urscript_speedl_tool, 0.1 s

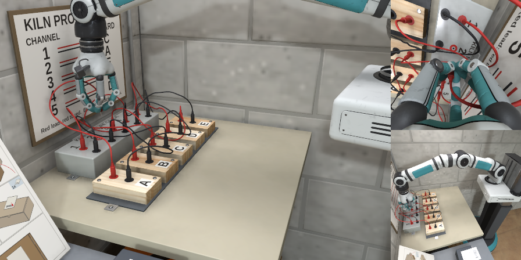R -269 320 957, -3 100 -1, -54 -1 84, 3, tips 0 -10 146, 9 -3 145, 6 7 144, -5 8 145, -20 -6 144. Base. Camera 468, 0 38 93, 100 0 0

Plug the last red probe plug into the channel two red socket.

speedl(in_tool([-0.006, 0.002, 0.056, 0.00, 0.00, 0.00]), a=5)
rq_move(255)
set_thumb([0.000, 0.000, 0.000])
set_index([0.000, 0.000, 0.000])
set_middle([0.000, 0.000, 0.000])
set_ring([0.000, 0.000, 0.000])
set_little([0.000, 0.000, 0.000])
set_base([0.000, 0.000, 0.00])
